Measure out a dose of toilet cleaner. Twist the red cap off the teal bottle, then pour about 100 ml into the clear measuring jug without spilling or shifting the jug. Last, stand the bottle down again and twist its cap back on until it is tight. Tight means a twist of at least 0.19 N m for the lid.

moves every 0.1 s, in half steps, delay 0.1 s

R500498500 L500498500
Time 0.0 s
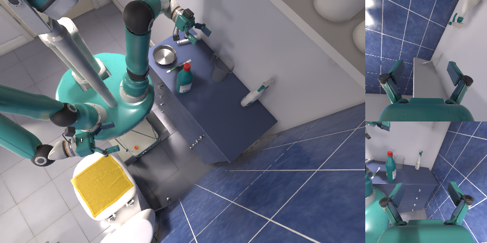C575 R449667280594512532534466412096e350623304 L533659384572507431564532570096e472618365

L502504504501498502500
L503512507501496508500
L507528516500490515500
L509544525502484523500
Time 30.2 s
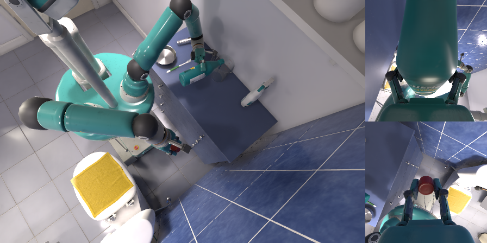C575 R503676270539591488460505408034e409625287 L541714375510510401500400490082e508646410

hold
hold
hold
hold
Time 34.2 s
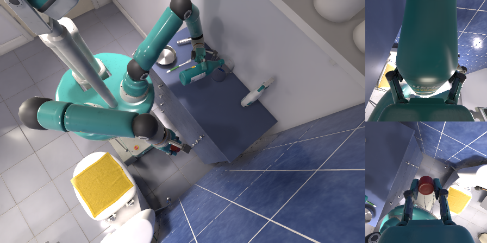C575 R503676270539591488460505408034e409625287 L541713375510507401506400494082e508646410

L496514500511500480500
L498516501513500475500
L498514501512500477500
L498506501508500488500
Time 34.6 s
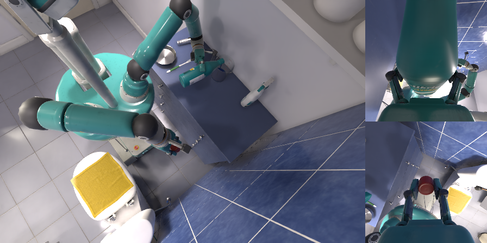C575 R503676270539591488460505408034e409625287 L541716375511513402492401486082e507645410

hold
hold
L500496500
L500498500500500500500
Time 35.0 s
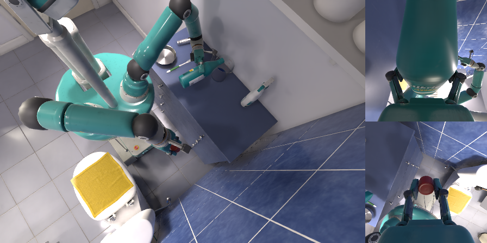C575 R503676270539591488460505408034e409625287 L541717375512515402488402483082e507645409

L501500502502500495500
L503502501506500489500
L504504500509500481500
L502506490509502476500
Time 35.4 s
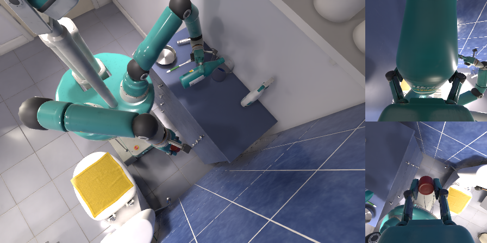C575 R503676270539591488460505408034e409625287 L541718375513518402482404480082e507645409

L504506474511504471500
L504504455510506467500
L499500435507508466500
L497498420504510465500
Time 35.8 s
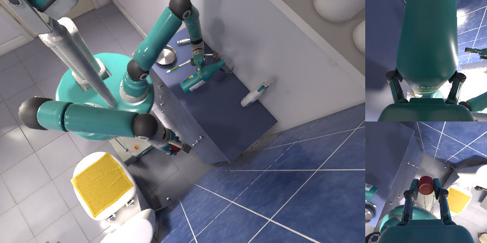C575 R503676270539591488460504408034e409625287 L542720367514522404459413474082e507643407

L496496412502512466500
L493496407502512466500
L491496406502512466500
L489494406502512466500
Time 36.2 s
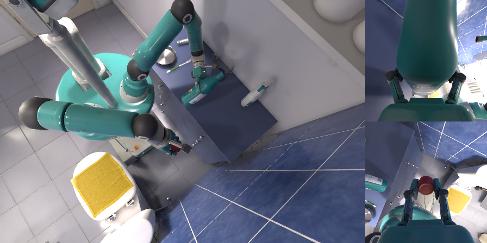C575 R503676270539591488460504408034e409625287 L542721348513522403434429476082e509641400

L488494409502512466500
L486496410504514465500
L484496409504514465500
L483494407502512464500
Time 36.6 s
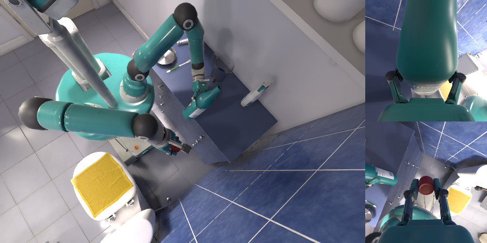C575 R503676270539591488460505408034e409625287 L540721327509522403416450481082e512640392

L481494408502512464500
L479496409502512466500
L477496409504512465500
L475496410504512465500
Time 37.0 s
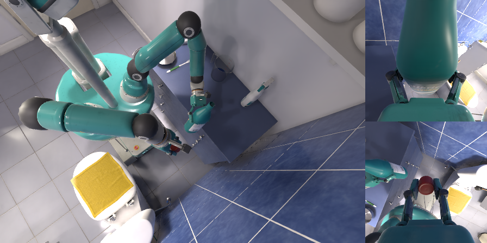C575 R503676270539591488460505408034e409625287 L536721307507522403404475488082e515640383

L473494409503514463500
L473494409502514464500
L471496410502512464500
L470496413503512463500
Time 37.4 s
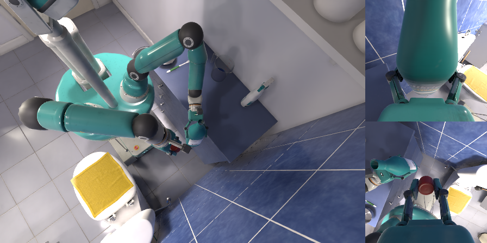C575 R503676270539591488460505408034e409625287 L531721287504524403400503497082e517641371

L467494412503512463500
L469494415502512466500
L471494425501510469500
L477494443502508475500
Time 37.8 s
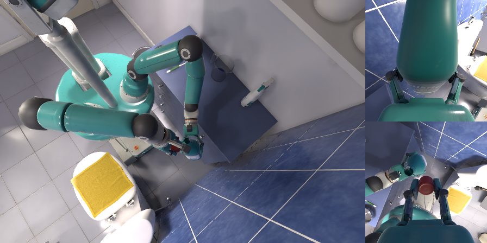C575 R503676270539591488460505408034e409625287 L525721268502526403404528506082e516642358

L483494462501506482500
L489492476500502489500
hold
hold
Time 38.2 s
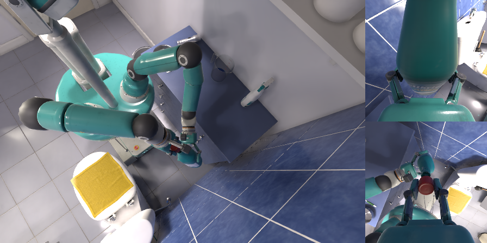C575 R503676270539591488460505408034e409625287 L522721260502527404408539509082e515642351

hold
hold
hold
hold
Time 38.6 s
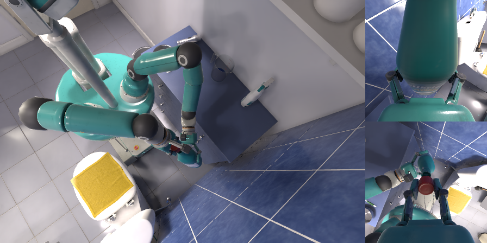C575 R503676270539591488460505408034e409625287 L522721260502527404408539509082e515642350

hold
L501494502
hold
hold
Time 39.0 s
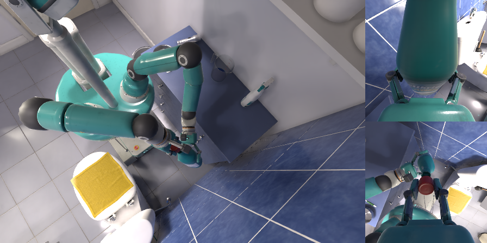C575 R503676270539591488460505408034e409625287 L522721260502527404408539509082e515642350

hold
hold
hold
hold
